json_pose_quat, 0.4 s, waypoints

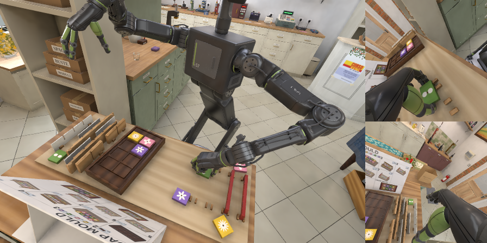R 579 -105 420, 0 0 -100, 100 0 0, 96, tips 15 -12 123, 21 106 124, 4 106 125, -13 107 122, -28 104 102. L 356 308 24, 1 0 -100, -38 92 0, 54, tips 15 -11 125, 24 -80 126, 7 -79 125, -10 -40 66, -21 -39 59. Base. Camera 763 527 647, -56 -53 -64, -74 67 10
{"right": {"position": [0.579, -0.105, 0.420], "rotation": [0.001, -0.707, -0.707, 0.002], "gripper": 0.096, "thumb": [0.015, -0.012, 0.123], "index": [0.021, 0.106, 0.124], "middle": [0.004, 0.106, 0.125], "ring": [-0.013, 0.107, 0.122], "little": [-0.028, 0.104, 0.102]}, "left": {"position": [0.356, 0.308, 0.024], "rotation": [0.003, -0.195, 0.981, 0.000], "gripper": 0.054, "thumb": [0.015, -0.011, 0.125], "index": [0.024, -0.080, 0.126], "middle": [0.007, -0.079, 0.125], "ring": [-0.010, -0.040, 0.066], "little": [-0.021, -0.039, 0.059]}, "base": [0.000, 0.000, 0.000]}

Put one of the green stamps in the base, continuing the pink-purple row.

{"right": {"rotation": [0.000, -0.707, -0.707, 0.001]}, "left": {"gripper": 0.038, "thumb": [0.016, -0.020, 0.123], "index": [0.023, -0.076, 0.125], "middle": [0.006, -0.075, 0.124], "ring": [-0.010, -0.041, 0.064], "little": [-0.021, -0.039, 0.057]}, "base": [0.000, 0.000, 0.001]}
